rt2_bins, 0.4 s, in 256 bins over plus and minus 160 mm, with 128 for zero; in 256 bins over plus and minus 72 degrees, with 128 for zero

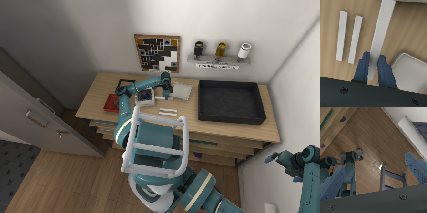R 362 -442 283, 0 0 -100, 0 -100 0, 110. L 445 303 106, 0 0 -100, 82 57 1, 17. Base. Camera -67 -175 1055, 37 41 -84, 66 -75 -7

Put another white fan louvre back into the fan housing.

0 128 128 128 128 128 128 0 110 207 141 128 128 139 255 128 128 128
